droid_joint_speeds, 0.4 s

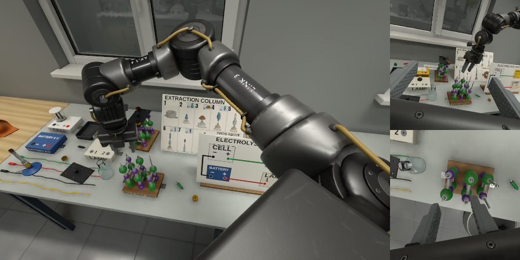R joints 102 11 -110 87 -69 4 10, 590 -96 251, 15 2 -99, -40 -91 -8, 46. L joints 20 60 7 113 -51 29 -110, 510 322 453, 44 -89 -7, -90 -44 0, 110. Torso joints 821. Base. Head -38 44. Camera 115 -47 741, 57 -44 -69, -61 -79 0

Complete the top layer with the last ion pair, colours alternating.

[0.23, 0.84, -0.01, 1.26, 0.07, -1.11, 0.17, 0.58, -0.01, 0.00, 0.00, -0.02, 0.00, 0.02, -0.01, 0.00, 0.000, 0.000, 0.000, 0.000, 0.00, 0.00]
